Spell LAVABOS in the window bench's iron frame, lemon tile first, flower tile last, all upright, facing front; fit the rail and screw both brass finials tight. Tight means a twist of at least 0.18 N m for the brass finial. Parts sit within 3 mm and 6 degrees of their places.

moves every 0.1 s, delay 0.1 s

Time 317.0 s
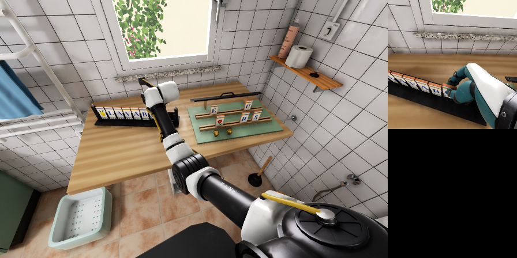C546 R450620401447585502505500600002t515536624i524553625m507554625r489542556l478542550e502604303

hold
R500499499
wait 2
Rt500507498i499497499m499497499
R500497499t499500500i500499500m500499500
Rt500498500i500502500m500502500
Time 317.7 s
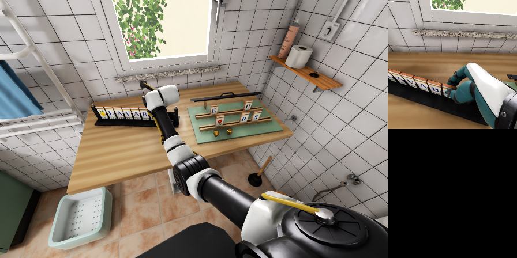C546 R450621401447585503505500600004t515536624i524554626m506555625r489542556l478542550e502604303

Rt500496500i500504500m500504500
hold
R499498498
Rt500501500i500503500m500503500r500498502l500499501
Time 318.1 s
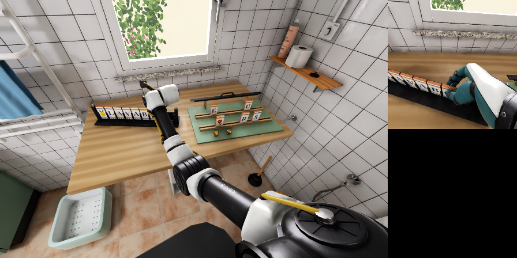C546 R450621401447585503505500600011t515532624i524558625m506558625r489542556l478542550e502604303

Rr500498506l501498505
Rt500501500i500502500r500499505l501499504
Rr500500503l500500504
R499499498r500500502l501499504
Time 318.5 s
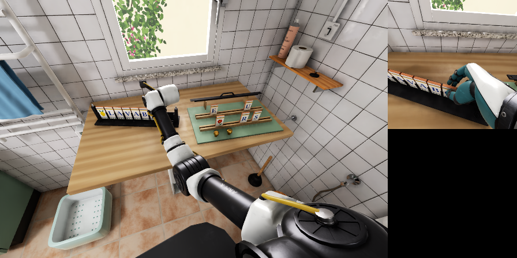C546 R450621401447585503505500600012t515533624i524560625m506561625r490541561l478540555e502604303

Rl501499504
Rr500500502l501499503
Rr500500502
Rr500500502
R502486499t500496500i500504500m500504500r500500502
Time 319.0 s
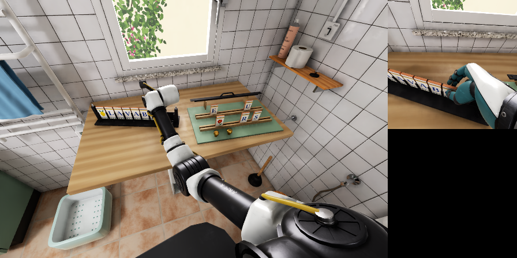C546 R450621401447585503505500600012t515533624i524560625m506561625r490540564l479539559e502604303

R504465499
R516455499500499500500
R534466498500498501500r500500501
R552484498499497501500
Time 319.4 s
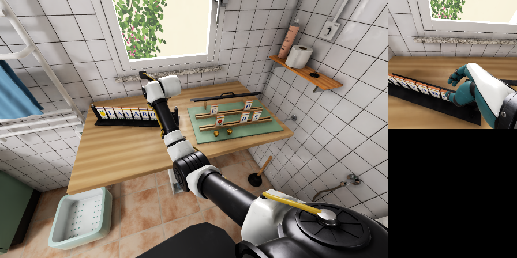C546 R456609401447585502504500600020t515529624i524564625m507565625r490540566l479539559e504603306

R560494498500497501500
R561496498500496501500
R561498497500496501500
R560498498499496501500
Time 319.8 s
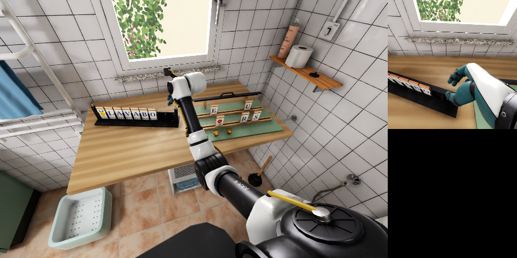C546 R479608401446584500500500600020t515529624i524564625m507565625r490540566l479539559e523609309

R560498498499496501500
R561498498500496501500
R560498498500496502500
R561498498500497502500
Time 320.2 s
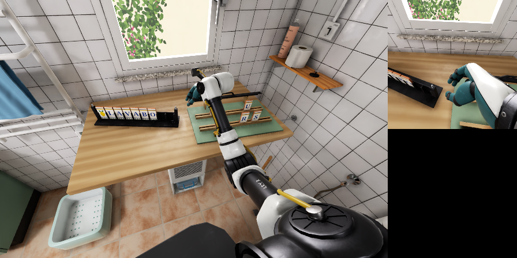C546 R502608401445583497495500600020t515529624i524564625m507565625r490540566l479539559e549610311

R560497498500497502500
R561498498500497501500
R560497498500496501500
R559498498500496501500
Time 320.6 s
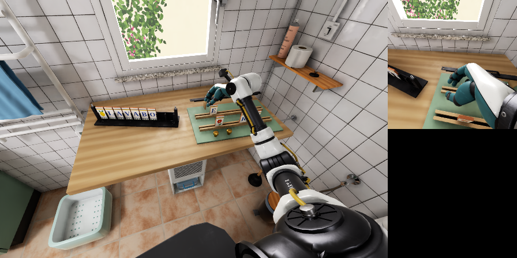C546 R525608401443582494491500600020t515529624i524564625m507565625r490540566l479539559e576602308

R559498498500496502500
R560498498500497502500
R561497498500497501500
R560497498500497501500
